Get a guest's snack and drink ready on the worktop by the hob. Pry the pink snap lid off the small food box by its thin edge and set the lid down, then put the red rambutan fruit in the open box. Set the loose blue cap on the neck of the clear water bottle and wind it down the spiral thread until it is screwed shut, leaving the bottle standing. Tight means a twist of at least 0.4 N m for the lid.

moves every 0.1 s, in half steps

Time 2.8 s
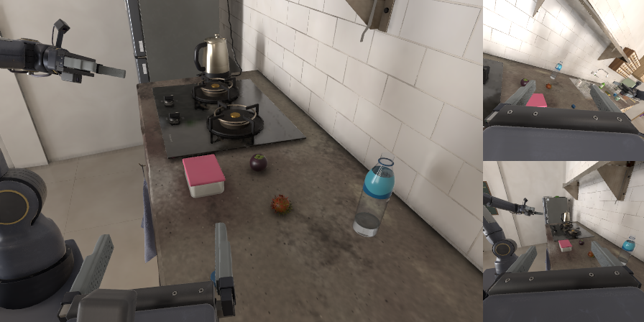C534 R481565311493507600599492507110e413532252 L422565445596507473478458412110e347536389

hold
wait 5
R499506511 L508508498505504503500
R499516527497498501500 L521522495512508507500
R502532551496496500500 L543542492523516512500
R504544568493496501500 L560558490532524517500
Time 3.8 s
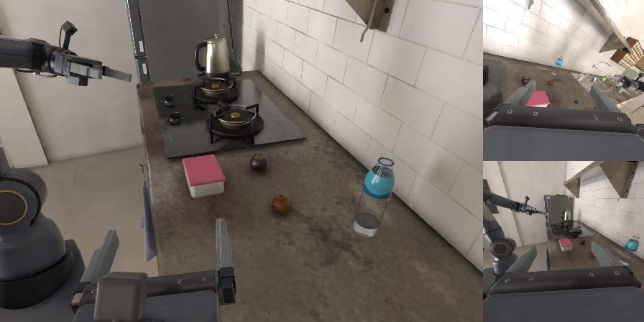C534 R481569317492509599599492509110e415532252 L427570444594514468474465410110e350535393

R503552582491496500500 L568568487537530520500
R502554588491496500500 L571572486540534519500
R501554587491496500500 L571572486540536519500
R502556588490496501500 L571574486538540518500
R501556585490496501500 L568572487534540516500
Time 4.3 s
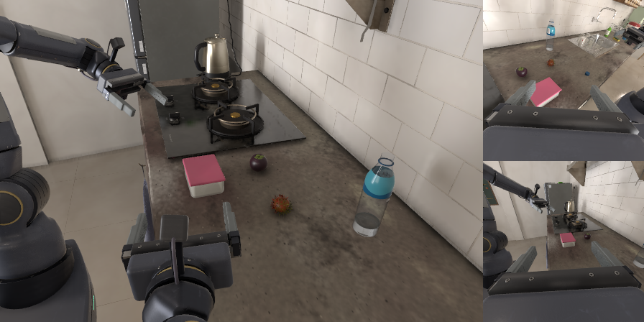C534 R482583340488517598599493514110e429531256 L446589441575544451449490414110e373531405

R501556590491494500500 L571572486533542515500
R501554587491494500500 L568570487531544515500
R501554587491496500500 L568570489529546514500
R500556589491496500500 L568570489527550513500
R501554585491496500500 L563564489523548512500
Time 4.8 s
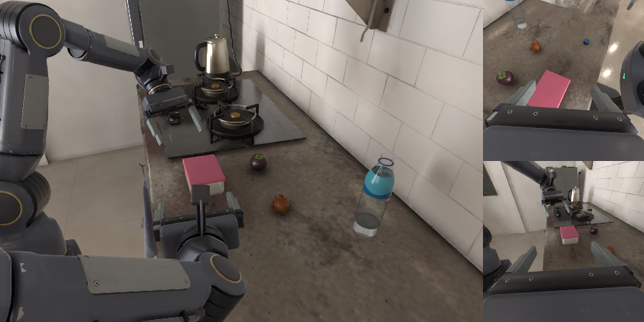C534 R482599364482525595598495519110e447534269 L466609438543568441418502442110e404535412

R500554589491496500500 L556560489519544511500
R501552587491496500500 L547548494514536508500
R501552587491496500500 L531530494509524505500
R502554588491496500500 L519518494507514504500
R501554585491496500500 L506508497504506502500
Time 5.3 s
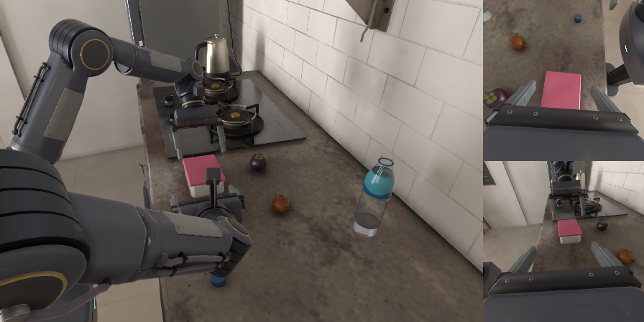C534 R482614388478533592597497524110e462541287 L477621437520577440405500469110e422544414

R501554587491496500500e535540587
R501554587491496500500 L498498499
R501554585493496501500
R503546574493496501500
R502538563494496499500
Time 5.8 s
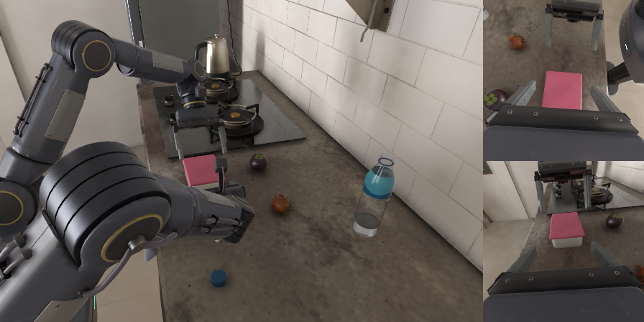C534 R483629412473540588596500529110e470553309 L477621437519578440405500470110e423544414

R502524542
R501514523498500499500
R500506509
hold
hold
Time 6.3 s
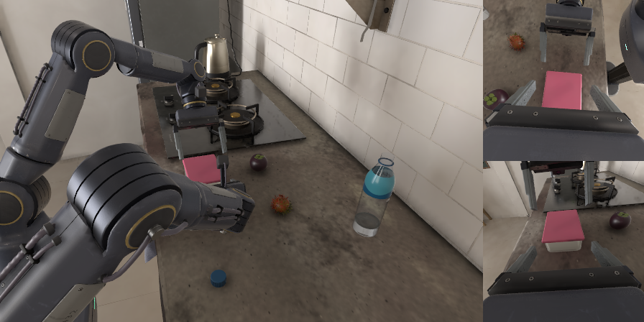C534 R483633419473542586595500530110e470557316 L477621437519578440405500470110e423544414

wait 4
R498496495 L498496495
hold
hold
R499498497
hold
hold
R497500501 L498502495
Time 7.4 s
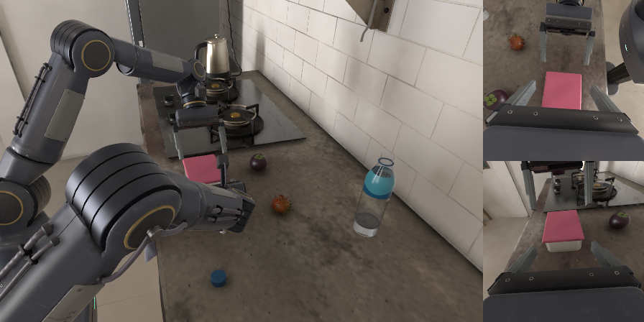C534 R483633418473542586595500530110e470556315 L477621437519578440405500470110e423544414

R495504504 L499508493
R493512510 L502518488
R492518514500502500500 L503526481500502500500
R491522520 L504530477
R489522524 L504532480
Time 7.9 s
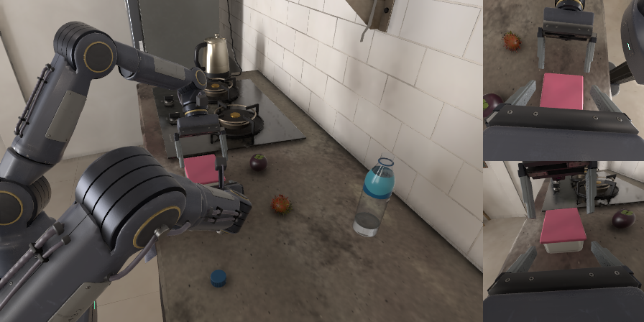C534 R482637422473542587596500529110e471559318 L478627433519578440404500471110e424545413

R489520528 L503530481
R487518532 L502528483
R486520534 L503526486
R487518532 L502524488
R492514523 L500518491
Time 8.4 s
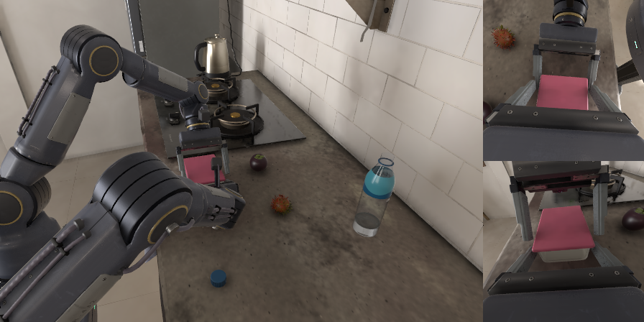C534 R479642431473542587596500530110e472566326 L479635430519578440404500471110e427546413

R494508515 L499512493
R496502507
R497500501
hold
R499498497500500500478 L498498499500500500460
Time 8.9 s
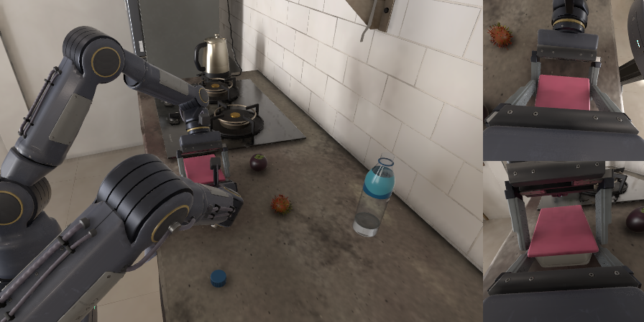C534 R478644434473542587596500529110e471567327 L479636429519578440404500471110e427547413

L498498499500500500460
L499498497500500500460
hold
hold
L499498497501500498460
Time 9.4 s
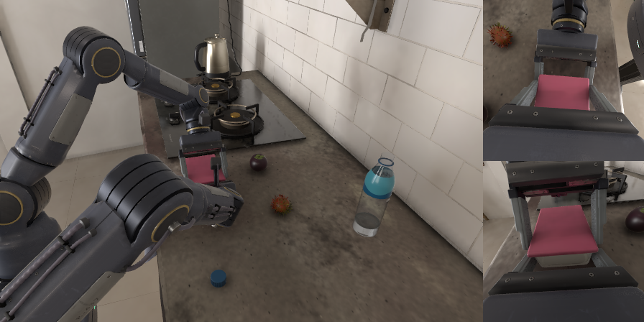C534 R478644434473542587596500529094e471567327 L479636429518578440404500471099e428547413

L499498497500500500490
L499498497500500500490
L499498497501500498490
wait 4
L499498497500500500500
L499496497498500499500
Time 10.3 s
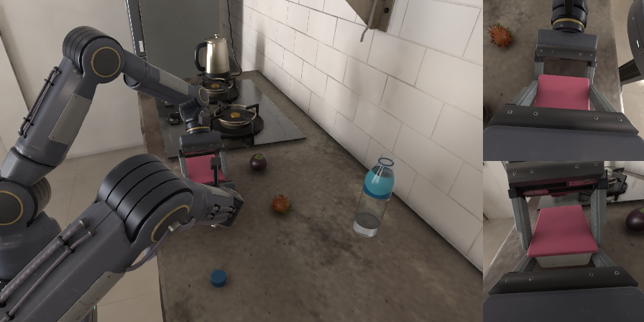C534 R478644434474542587596500529094e471567327 L479636429518578440404500471099e427547413

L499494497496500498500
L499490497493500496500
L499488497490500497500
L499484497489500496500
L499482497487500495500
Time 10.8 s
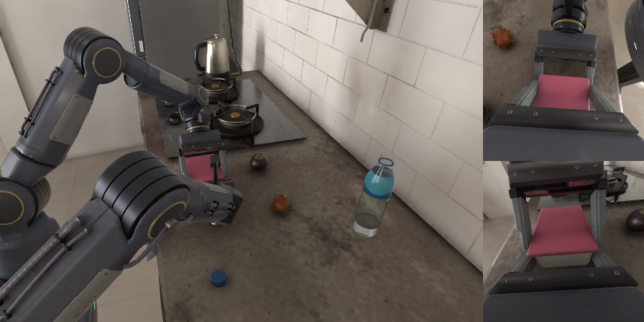C534 R478643434474544586596500529094e470566328 L479635429519575436404500471099e427547415

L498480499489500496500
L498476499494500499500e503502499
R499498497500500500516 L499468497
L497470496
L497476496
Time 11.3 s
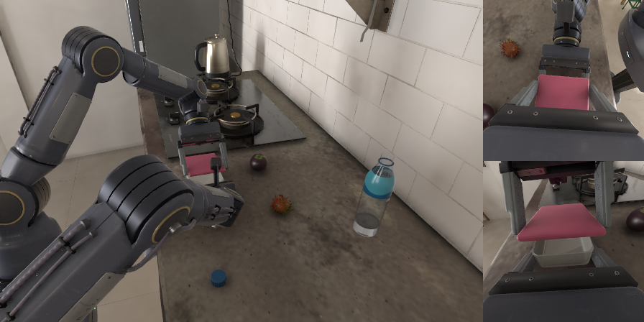C534 R478644434473542587595500530094e472568327 L479628429521571432404500471100e426547415

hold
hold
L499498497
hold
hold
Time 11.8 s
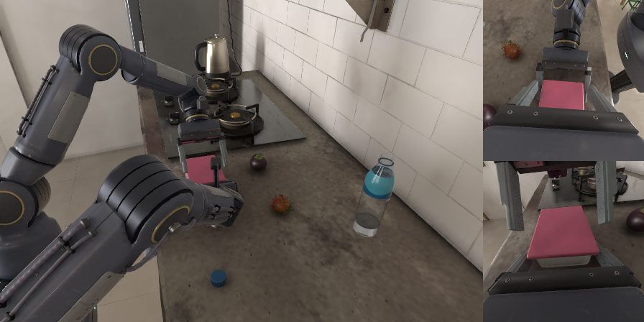C534 R478644434473542587596500530110e471568327 L479627429521571432404500471099e425546415

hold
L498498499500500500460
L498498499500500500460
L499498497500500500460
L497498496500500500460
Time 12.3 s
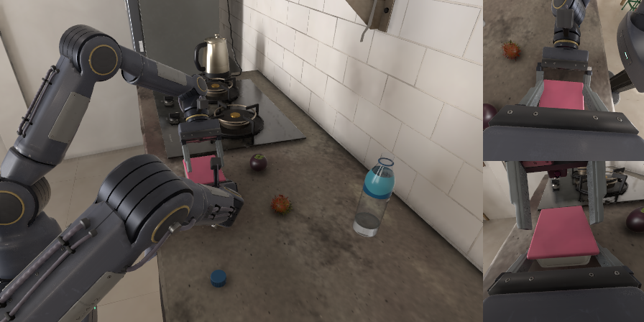C534 R478644434473542587596500530110e471568327 L479627429521570432404500471070e425546415

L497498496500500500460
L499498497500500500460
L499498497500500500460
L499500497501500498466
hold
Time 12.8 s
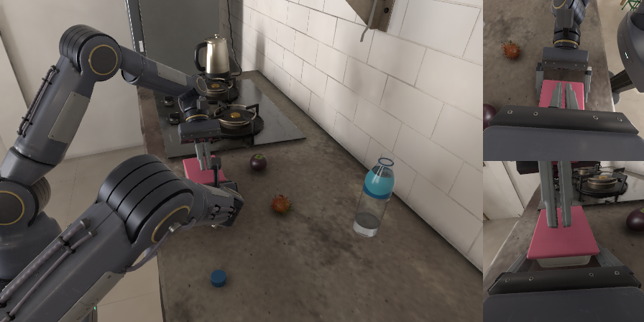C534 R478644434473542587596500530110e471568327 L479627429521570432404500471000e425546415

L499498497500500500500
L499496497500500500540
L497498496500500500540
L497498496500500500540
L498498499500500500540
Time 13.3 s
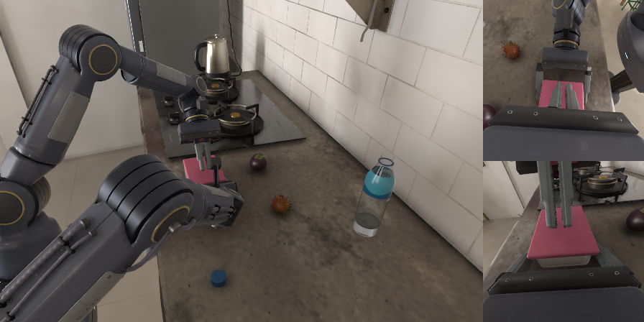C534 R478644434473542587596500530110e471568327 L479627429521570432404500471014e425546415

L498498499500500500540
L499498497500500500540
L499498497500500500540
L499498497500500500540
L497498496500500500540
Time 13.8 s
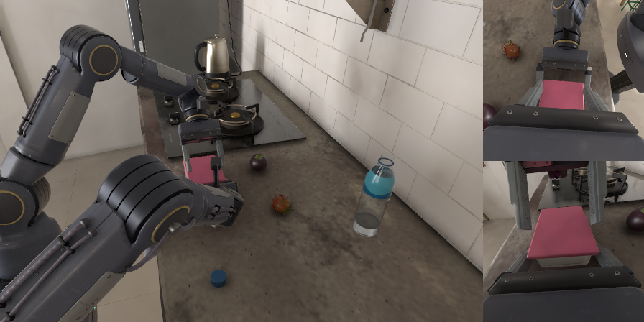C534 R478644434473542587596500530110e471568327 L479627429521570432404500471086e425546415

L497498496500500500531
hold
hold
L499500497503500499500
L499504497506500501500
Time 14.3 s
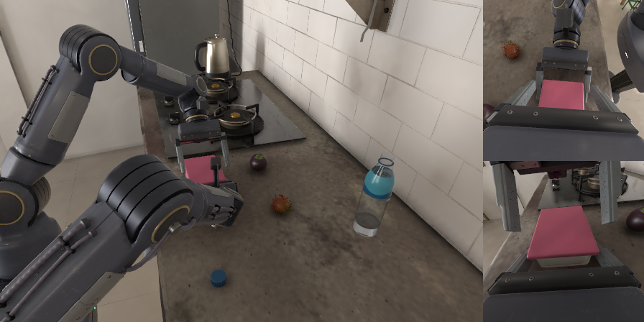C534 R478644434473542587596500530110e471568327 L479627429521571433404500471110e425546415

L499510497508500502500
L499518497511500504500
L499524497514500503500
L499526497511500504500
L498526499
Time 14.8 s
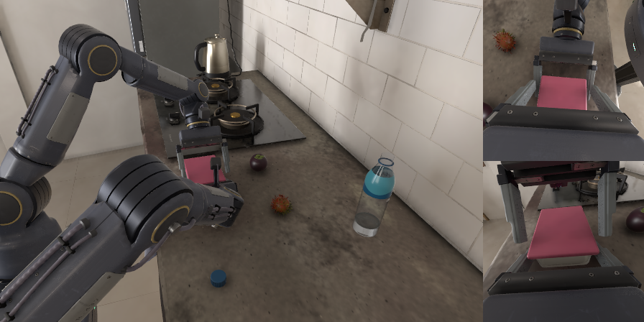C534 R478644433473542587596500530110e471568327 L479633429518577439404500471110e426546413

L498520499
L498512499501500498500
L497504496
hold
hold
L499498497500500500460
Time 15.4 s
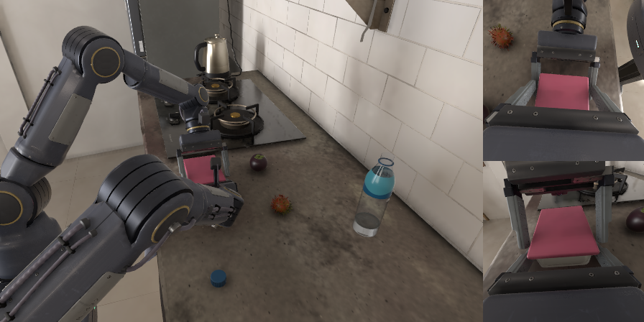C534 R478644434473542587596500530110e471568327 L479636429519578440404500471110e427547413

L499498497500500500460
L499498497500500500460
L498498499502500501460
L498498499502500501490
L499498497500500500490
L497498496500500500490
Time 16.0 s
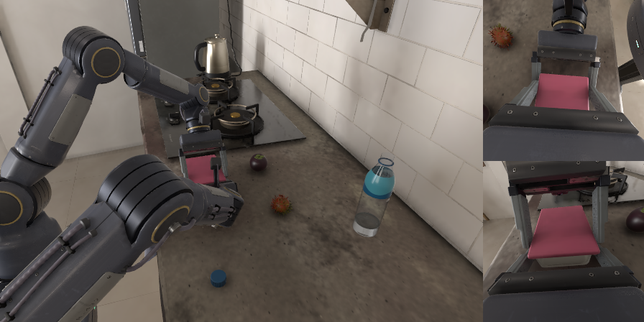C534 R478644434473542587596500530110e471568327 L480636429518578440404500471099e428547413

hold
hold
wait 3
R502492488e495490497
R504486475 L499496497
R513474455500502500500 L499484497
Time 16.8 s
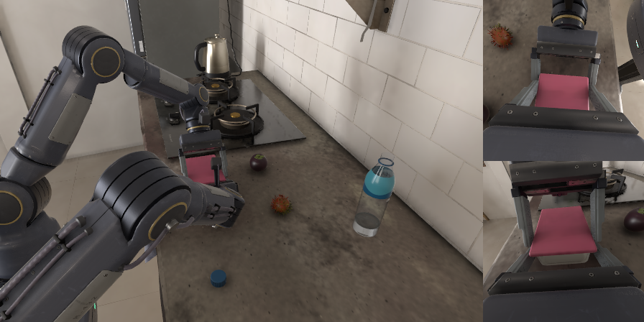C534 R479642431473542587596500530110e471565326 L479635429518578440404500471099e427546413

R522468439500502500478 L498472495
R537464432503506499500 L498456478
R552468430503512499500 L497450460498500499500
R571472429505518498500 L496460427496500498500
R580476432507522499500 L495478401496500498500
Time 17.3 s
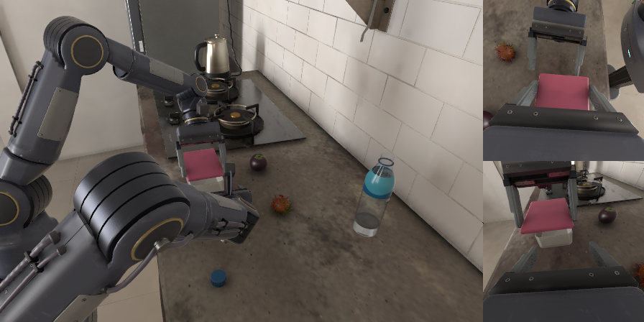C534 R491634414481540590598499521094e473557311 L479626421519577439404500471099e421540408

R587478431507524499500 L492496389496500498500
R588478434508524498500e510492453 L493510391e477478467
R590478440508524498500 L493528396496500500500e491488470
R591478442510524499500 L493542400e504496480
R595476447510524499500 L494554415496498498500e518502485
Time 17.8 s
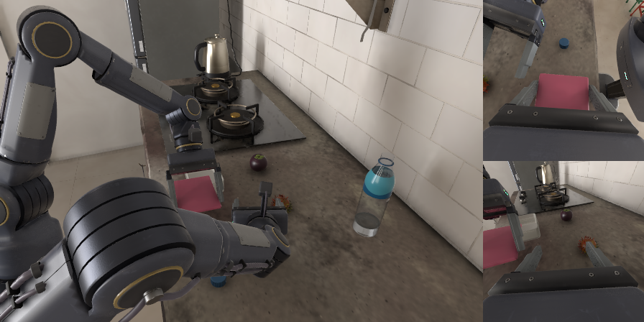C534 R515629398503533594600497498088e477556298 L478631393519575437404500470099e415535400

R596478454510524499500 L496558436
R602478460510524499500 L496560466
R602478467510524499500 L497552489
R603478474510524499500 L498534499
R608476477510526499500 L498520499500500500511
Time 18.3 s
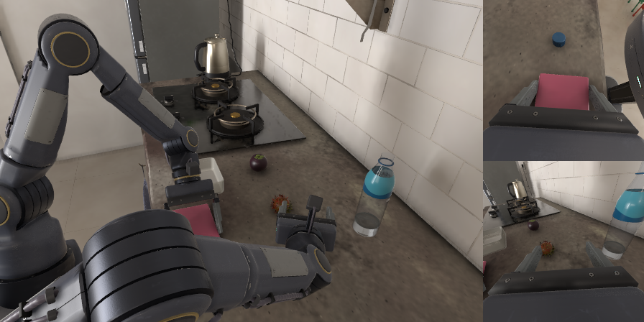C534 R543623388524524594597497476088e482560293 L478645384521574436405500470099e423539400

R607476479510524499500
R606476480512522500500
R594480483510520499500e522538514
R581482485508518498500e516534516
R552486492505514498500
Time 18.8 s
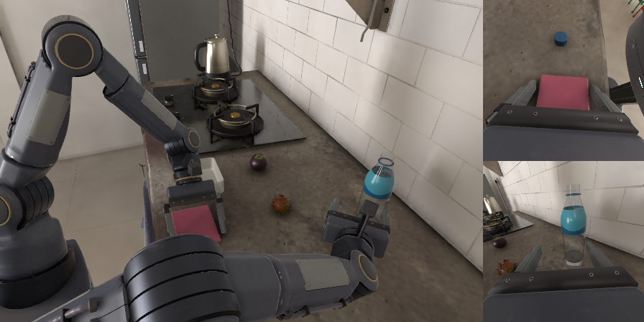C534 R570618383541516590591499458088e487569295 L478645384521574436405500469109e424539400

R532490492505510498500
R512494495
hold
R497498501
R497498501
